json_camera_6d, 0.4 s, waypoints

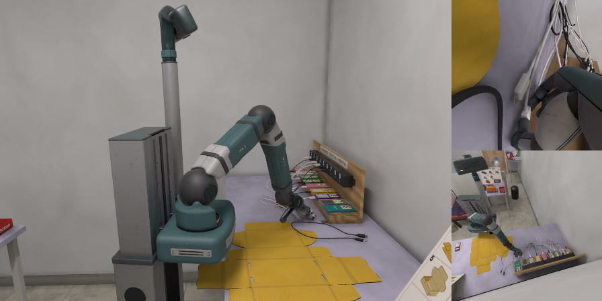R 389 296 1382, 80 59 13, -2 -19 98, 5, tips 17 32 106, 18 61 107, 6 44 71. Base. Camera 580, -3 -98 -20
{"arm": {"position": [0.389, 0.296, 1.382], "rotation": [-0.606, 0.783, 0.141, -0.022, -0.193, 0.981], "gripper": 0.005, "thumb": [0.017, 0.032, 0.106], "index": [0.018, 0.061, 0.107], "middle": [0.006, 0.044, 0.071]}, "base": [0.000, 0.000, 0.000]}

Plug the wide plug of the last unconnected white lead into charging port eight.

{"arm": {"position": [0.388, 0.291, 1.381], "rotation": [-0.606, 0.783, 0.140, -0.024, -0.194, 0.981], "gripper": 0.000, "thumb": [0.020, 0.050, 0.096], "index": [0.022, 0.044, 0.097], "middle": [0.006, 0.044, 0.067]}, "base": [0.000, 0.000, 0.000]}
